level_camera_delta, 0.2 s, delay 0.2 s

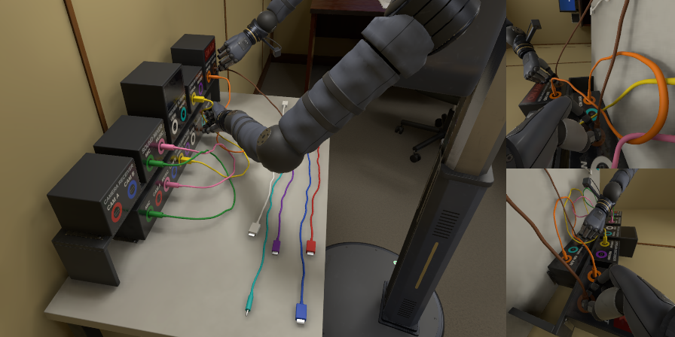R -118 505 1230, -76 62 19, -25 0 -97, 0, tips 16 37 125, 18 57 126, 7 45 63, -10 43 56, -22 42 51. L -157 619 1012, -76 58 29, -25 16 -96, 0, tips 21 -39 124, 16 -56 126, 7 -45 63, -10 -43 56, -22 -41 51. Base. Camera 673, 0 61 79, 100 0 0

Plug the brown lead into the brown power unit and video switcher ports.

R495502502500500500500t503522492i501478491m500500501r500500500l500500500 L490502500474499506501t497471486i506531484r500500501l500500501 B500500500
